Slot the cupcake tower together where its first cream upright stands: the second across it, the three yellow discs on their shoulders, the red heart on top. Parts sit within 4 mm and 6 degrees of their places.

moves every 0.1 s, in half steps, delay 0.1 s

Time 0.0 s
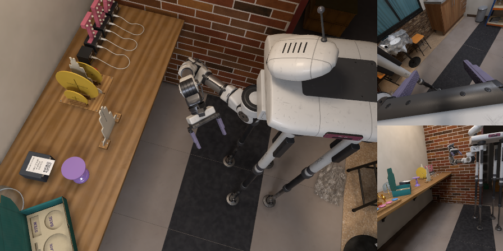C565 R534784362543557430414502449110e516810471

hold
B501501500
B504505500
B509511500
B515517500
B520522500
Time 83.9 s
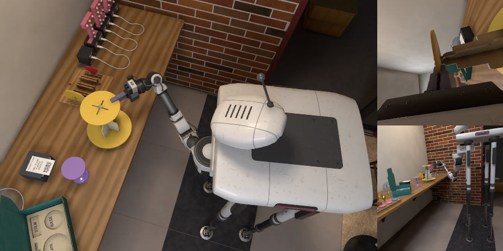C565 R421811420418500443500600501005e515872404

R496508502
R492504503
R497504500
R504504498
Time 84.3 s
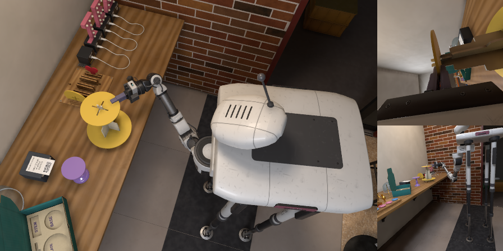C565 R420812421418500443499600501005e514872404

R513504495
R513504495
R503504500
R492506503
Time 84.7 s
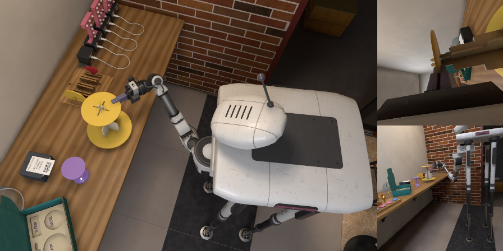C565 R422812420417499444499600501005e515873403

R492504503
R499506499
hold
hold
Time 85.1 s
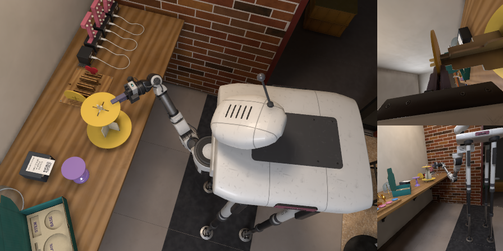C565 R421813421418500443500600501005e515873403

hold
R501510501
R500522500
R500530500
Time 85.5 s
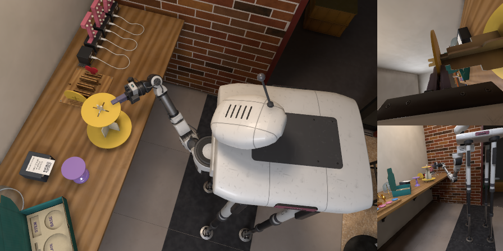C565 R421815421418500443500600501005e515874403

R499530499
R500522500
R500514500
R500506503500496500500
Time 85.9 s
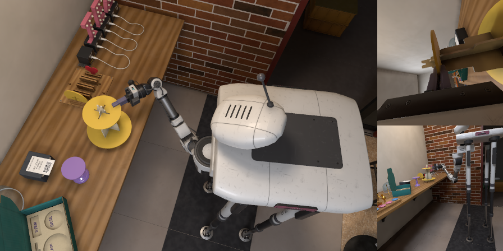C565 R421820420418500443500600501005e516876399

R497504503500494500500
R499504501500498500500
R501504499500506500500
R503504497500510500500
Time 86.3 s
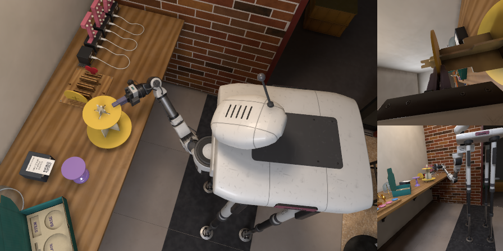C565 R421820421418499442499600501005e516876399

R501504496500510497500
R500502500500500497500
R497504503500494500500
R497506503
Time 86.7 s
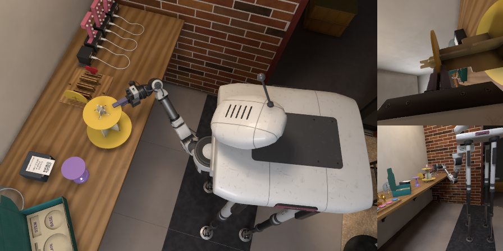C565 R421821421418501443500600501005e516877399

R500506500500500500500
hold
hold
hold
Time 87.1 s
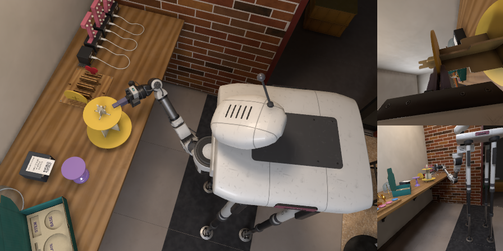C565 R421822421418501443500600501005e516877399

R500512500
R500524500
R500542500
R500552500
R500558500
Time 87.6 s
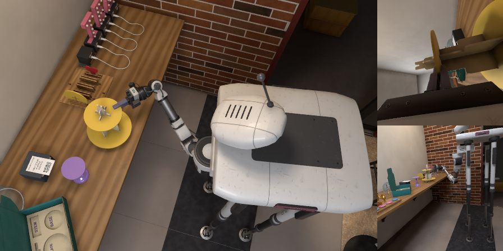C565 R421827421417501443500600501005e517878396

R500556500
R500550500
R500540500
R500526500
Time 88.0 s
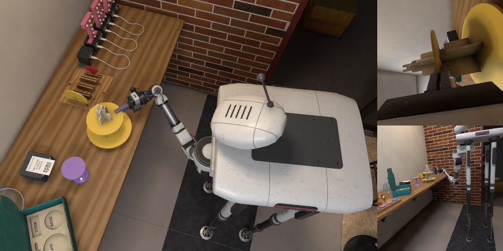C565 R421839421417501444500600501005e519882391

R500516500500500500522
hold
hold
hold
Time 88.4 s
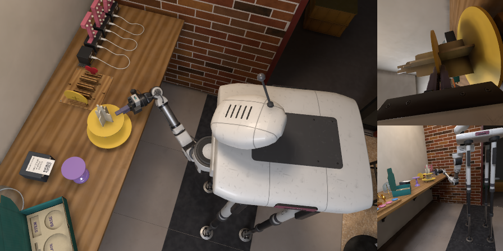C565 R421842421417501444500600501018e519882390

hold
hold
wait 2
R504500504
R513500509
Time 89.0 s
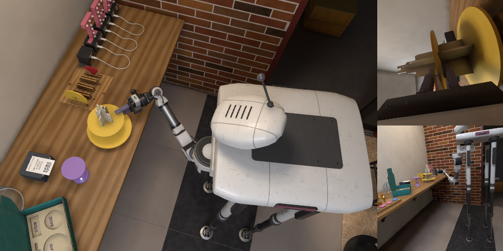C565 R421842421417501444500600501027e519882390

R529500519
R539500526503500500500
R541500533510500498500
R534500531517498494500
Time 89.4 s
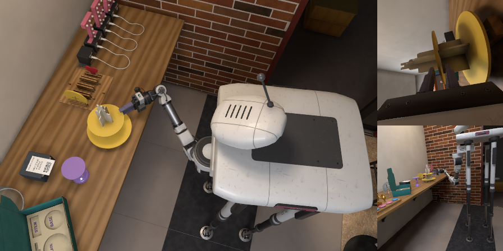C565 R428842426417503444500600504027e521882391

R518498531528498491500
R502496527535498489500
R487490529538498489500
R478488532539498487500
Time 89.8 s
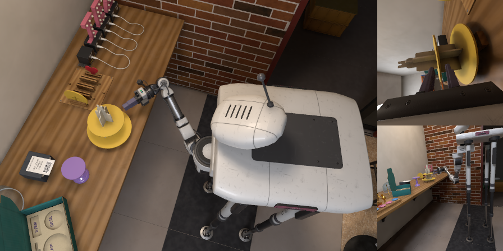C565 R429841432419521445507596526027e521877400

R467484535539500487500
R457482534539500487500
R446482534539500487500
R440482532539498487500
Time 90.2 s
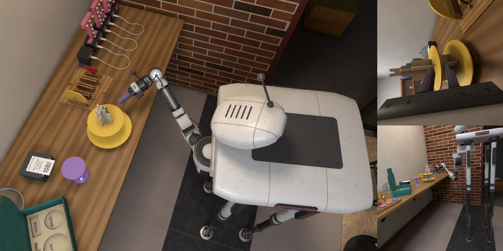C565 R421838439422542453515585551027e516866412

R435482532539498487500
R429482529539500487500
R424486525539500487500
R423490521539500487500
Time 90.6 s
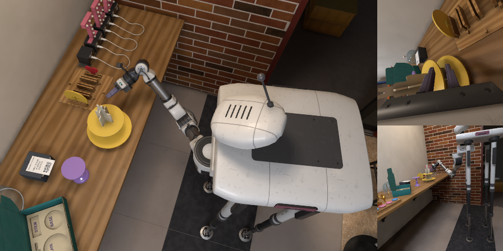C565 R407834445427560466521566572027e508853421

R421494517541500489500
R423496513541500489500
R425500510539500487500
R430504508539500487500
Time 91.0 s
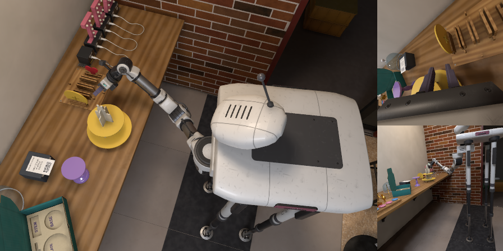C565 R392833447433573484525542588027e499842424

R437508506539500487500
R444512505539498487500
R454514506538498489500e466476493
R463516507535500489500e471486490
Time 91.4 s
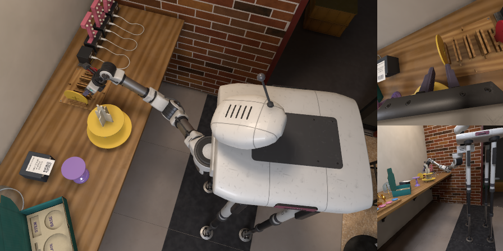C565 R381835449439579502526517595027e492835424

R476514505527500492500e481492494
R486510503518500495500
R494506503
R497502500503500500500
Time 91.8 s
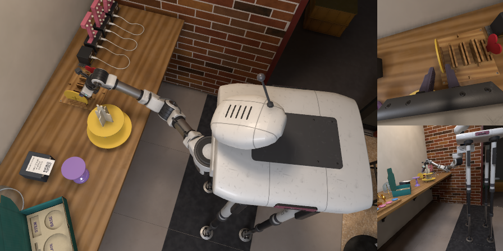C565 R377837450443581516526500596027e488833423

hold
hold
R496508502
R489518503
R480530506501500499500
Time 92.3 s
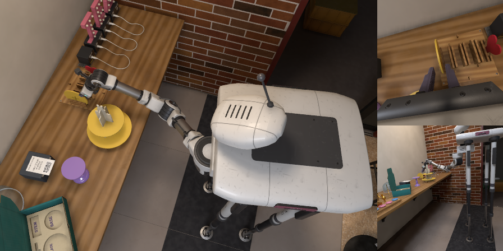C565 R376838450443580516526499597027e488833423

R475536507
R472540507
R472540507
R478532506501500501500
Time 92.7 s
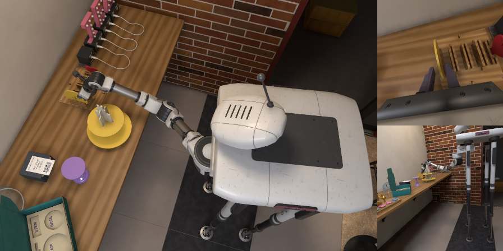C565 R371846451443581516526499597027e484833421

R485522505501500501474
R492512503
R496506502
hold
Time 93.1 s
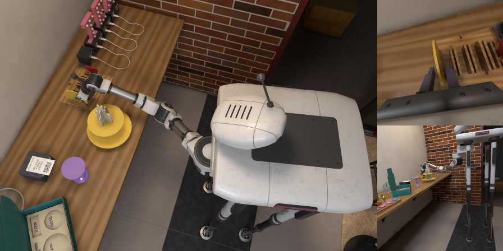C565 R368850452443580517526498597027e483834420

hold
hold
hold
hold
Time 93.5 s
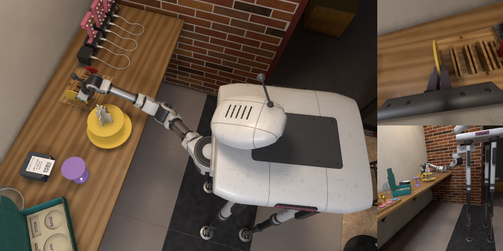C565 R368850452443580517526498597004e483834420

hold
R500496500
R500490500
R499476501
R499464501
R501450501
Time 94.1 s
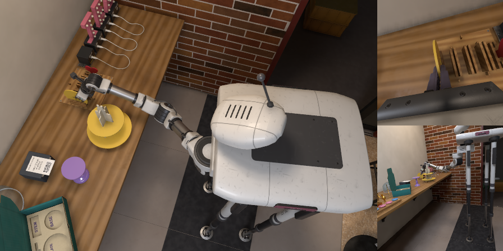C565 R367847452443580517526499597004e483831420

R503440500501500501500
R504428498503500506500
R506420497503500508500
R510412498503500511500
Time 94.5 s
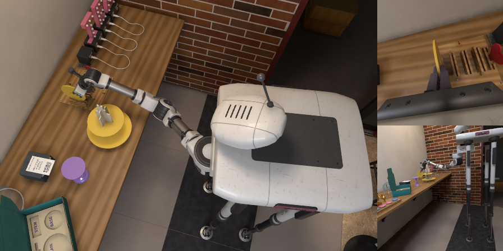C565 R368834452441579518526498597004e482826422

R513408498503500514500
R515408495505500515500e512486511
R514416494503500514500e510490507
R513436495503500511500
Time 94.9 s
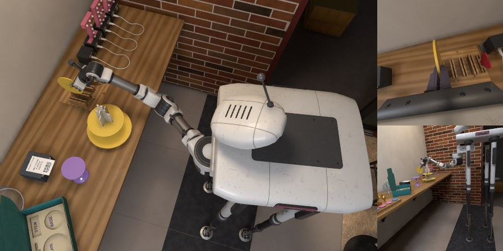C565 R371818451435573519526498596004e484823424

R508458500503500508500
R506478500
hold
hold
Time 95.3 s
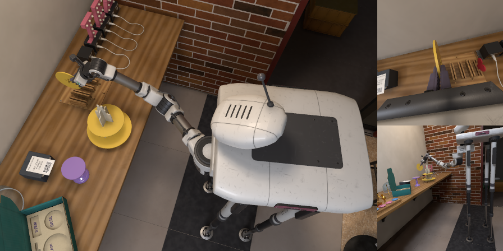C565 R373808451430569521526498596004e485821425

hold
hold
R500498500494500500500
R501494501487498502500
R506486500476498505500
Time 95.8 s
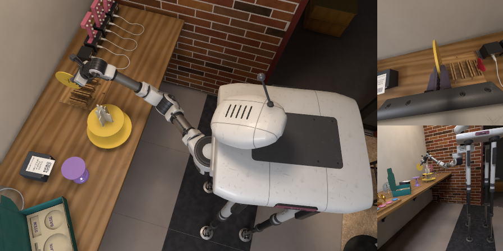C565 R373808450430569520526499596004e485821425

R511478497469498507500
R515472492463498507500
R521466487462496508500
R526464481461496507500
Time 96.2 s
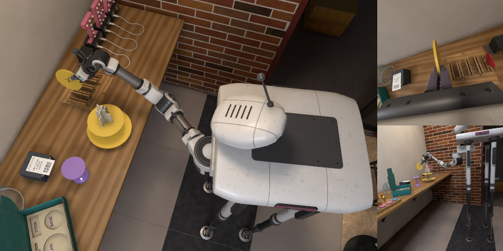C565 R375804450427569502524522594004e485819426

R532462478461496507500
R534462472461496507500
R540464469461498510500
R545468463459498508500
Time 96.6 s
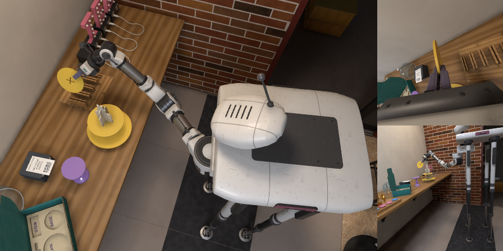C565 R382796445424563482520548585004e487821426

R550470461459496508500
R551474457461494507500e510540493
R554478457461496507500
R556484454461496507500
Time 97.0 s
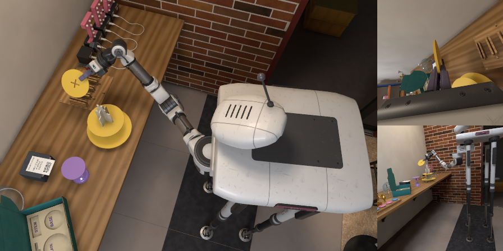C565 R390791438422552467516569571004e489827426

R559490454461496507500
R559500454459494508500
R557508457459494508500
R552516459461496507500
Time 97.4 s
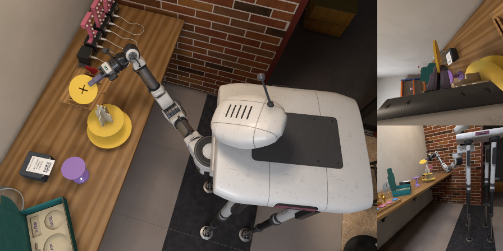C565 R402788428420537452510586550004e493839423

R550522461461496507500
R544530467461496507500
R537536475462494508500
R526536481466494507500
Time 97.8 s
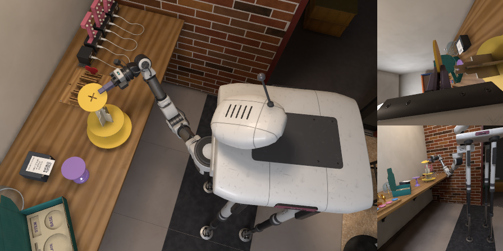C565 R414794420421516441504598521004e500858413

R517532488470496505500
R508524494480498504500
R504516498487498502500
R501506499
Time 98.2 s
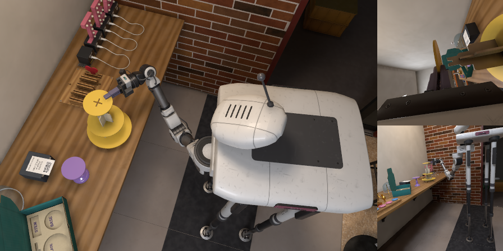C565 R417799418422502438500600503004e502865407

R500502500497500500500
hold
hold
hold
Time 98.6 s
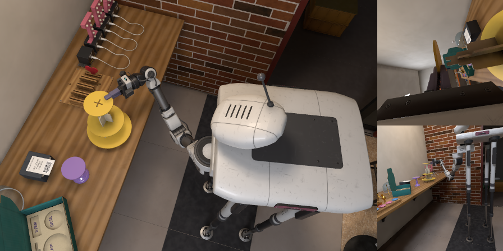C565 R417800418422500437500600501004e502866407

R500510500
R501520499
R501522499
R499514499
R497508494
